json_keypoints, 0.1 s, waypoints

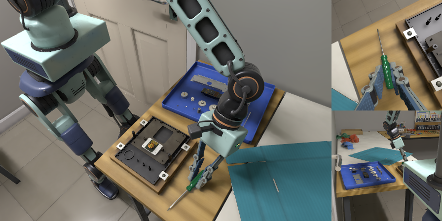R 608 -99 27, -10 -42 -90, -97 26 -1, 16. Base. Camera 701 -335 585, -39 52 -75, 84 54 -6
{"arm": {"points": [620.6, -48.9, 135.3, 625.6, -103.8, 27.3, 590.6, -94.4, 26.9]}, "base": [0.0, 0.0, 0.000]}

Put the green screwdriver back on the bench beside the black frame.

{"arm": {"points": [620.5, -49.7, 135.3, 633.4, -106.1, 27.0, 582.8, -92.5, 26.5]}, "base": [0.5, 0.7, 0.000]}
